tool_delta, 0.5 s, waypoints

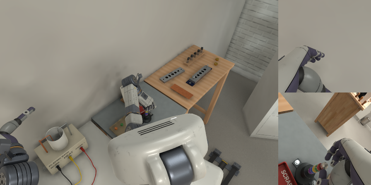R 49 985 797, 0 100 0, 91 0 -42, 12, tips 17 28 106, 17 67 108, 6 44 74, -10 40 66, -21 39 60. L -386 477 387, 3 3 100, 99 16 -3, 96, tips 15 12 123, 21 -106 124, 4 -106 125, -13 -107 122, -28 -104 102. Base. Camera 1098, 0 73 69, 100 0 0

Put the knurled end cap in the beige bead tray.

R500500500500500500493t500505500i500495500m500500499r500500499l500500500 L500500500 B500500500
